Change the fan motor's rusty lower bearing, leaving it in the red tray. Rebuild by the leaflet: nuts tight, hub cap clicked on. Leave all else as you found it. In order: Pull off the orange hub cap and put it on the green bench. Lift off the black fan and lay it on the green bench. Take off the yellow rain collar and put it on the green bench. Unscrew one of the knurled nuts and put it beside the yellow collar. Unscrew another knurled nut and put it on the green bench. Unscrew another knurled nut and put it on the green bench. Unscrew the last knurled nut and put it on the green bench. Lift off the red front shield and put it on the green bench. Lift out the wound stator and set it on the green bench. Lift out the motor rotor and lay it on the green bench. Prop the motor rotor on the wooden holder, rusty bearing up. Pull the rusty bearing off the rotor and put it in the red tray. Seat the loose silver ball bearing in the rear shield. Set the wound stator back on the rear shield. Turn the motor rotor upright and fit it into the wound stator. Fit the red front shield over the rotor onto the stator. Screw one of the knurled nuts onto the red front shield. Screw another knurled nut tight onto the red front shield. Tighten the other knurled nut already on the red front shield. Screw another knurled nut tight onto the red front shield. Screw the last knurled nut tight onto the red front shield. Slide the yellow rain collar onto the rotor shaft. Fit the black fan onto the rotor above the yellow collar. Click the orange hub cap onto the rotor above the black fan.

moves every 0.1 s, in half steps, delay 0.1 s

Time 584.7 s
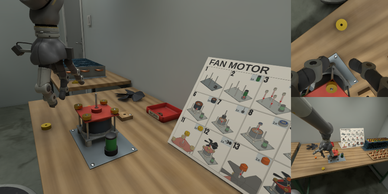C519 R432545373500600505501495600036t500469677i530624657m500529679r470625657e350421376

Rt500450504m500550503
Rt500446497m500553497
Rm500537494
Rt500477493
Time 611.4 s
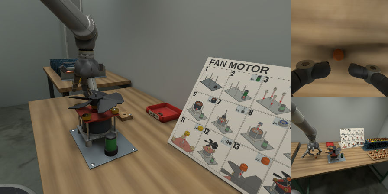C519 R441563418500600501441499581027t500474658i530625657m500524660r470617664e370431391

R498516498r500505496
R498532498r500505496
R498538500r500505496
R500536500r500505496
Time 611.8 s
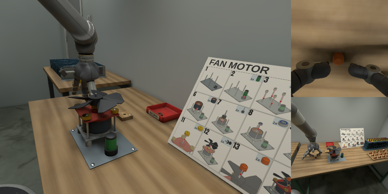C519 R441570417500600500441499581027t500474658i530625657m500524660r470622659e373433392

R500522500
hold
R498500500r500502498
Rt500503500m500497500r500502498
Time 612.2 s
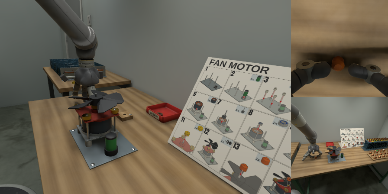C519 R441572417500600501441499581027t500474658i530625657m500524660r470623659e374434393

Rt500505500m500495500
Rr500502498
Rt500504500m500495500
Rt500503500m500495500
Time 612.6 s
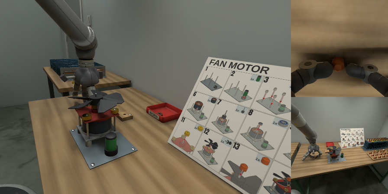C519 R441572417500600501441499581018t500478658i530625657m500519660r470622659e374434393

Rt500503500m500495500
Rt500503500m500495500
Rt500500499m500498499
Rt500503498i500496503m500493496r500500499
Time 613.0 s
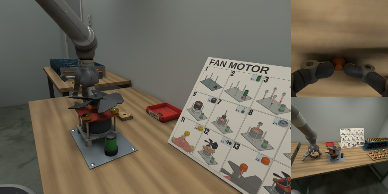C519 R441572417500600501441499581014t500479658i530625657m500516661r470622659e374434393

Rt500506496i500493506m500488493r500496503
Rt500508495i500493506m500486492r500493506
Rt500510495i500492506m500485492r500493505
Ri500492506r500495504
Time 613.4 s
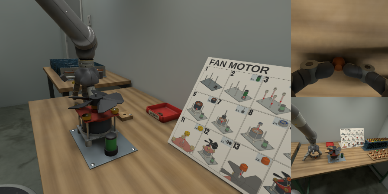C519 R441572417500600501441499581014t500479658i530617663m500516660r470614666e374434393

Ri500492506r500496503
Ri500492505r500494504
R500498500i500492505r500497502
R500488500i500492505
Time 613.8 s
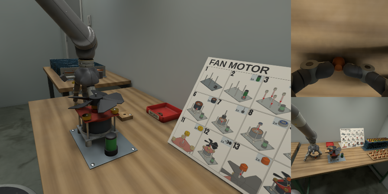C519 R441572417500600501441499581014t500479658i530607670m500516660r470607671e374434393

R502472498i500492505r500499501
R505444490
R511418477
R517410461r500501499
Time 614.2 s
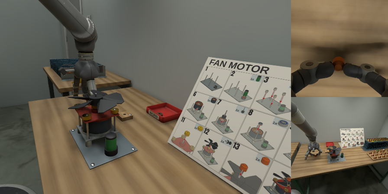C519 R442560415500600501441500581014t500479658i530600675m500516660r470607671e368430390

R525412448
R530418440500500502500
R532424432r500497502
R533430428
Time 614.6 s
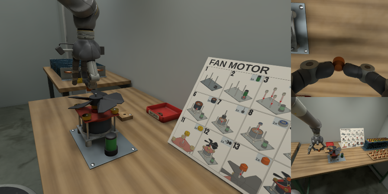C519 R449539400500600501441499581014t500479658i530599675m500516660r470607671e362426383

R537434423
R539438419
R539446417r500501499
R540456413
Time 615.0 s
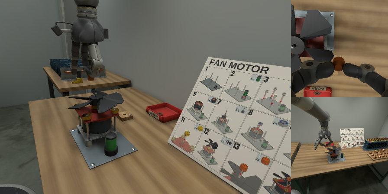C519 R458526382500600501441499581014t500479658i530599675m500516660r470604672e363426379

R542470413r500500499
R534498432r500498501
R521522455r500496502
R509522477r500494503
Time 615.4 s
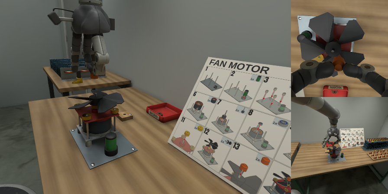C519 R464526369499600501441498581014t500479658i530599675m500516660r470603673e370429375

R504508494
hold
Rr500497501
hold
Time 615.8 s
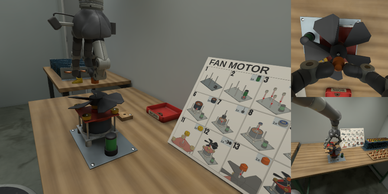C519 R464527368499600501441499581014t500479658i530599675m500516660r470596676e370430375

Rr500497501
hold
R498500502
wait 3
R500522498498498498500
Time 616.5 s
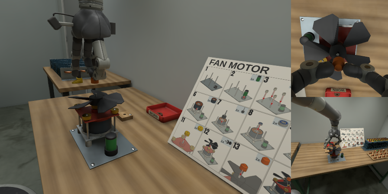C519 R464527368499600501441499581014t500479658i530599675m500516660r470595676e370429375

R500542498
R500532500498500498500
hold
R500498500
